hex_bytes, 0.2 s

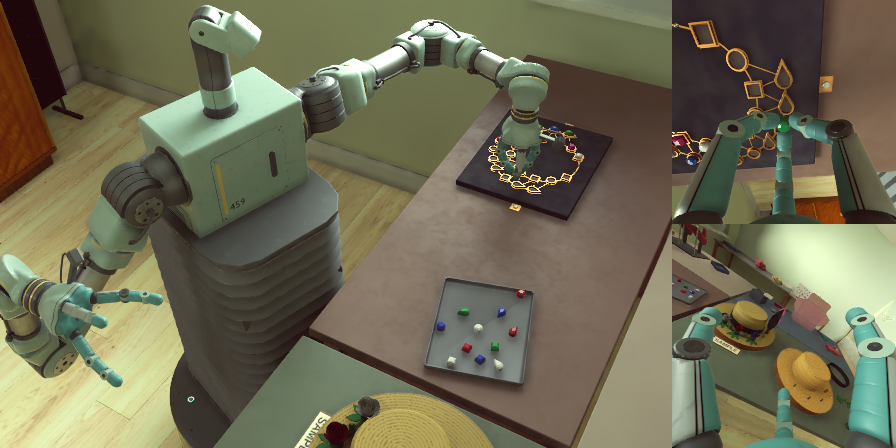R -387 928 766, 90 7 -44, -44 -5 -90, 142, tips 0 -82 147, 71 41 147, -71 41 147. L 361 1161 1411, -1 100 -1, -12 -1 -99, 13, tips 0 15 146, 12 -7 146, -12 -7 146. Base. Camera 1222, -4 68 73, 100 6 0

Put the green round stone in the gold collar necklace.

8017FD80480080080000080080080080080080080080080085971A83D8047FD73DFFF800800800800800800800800800800800800
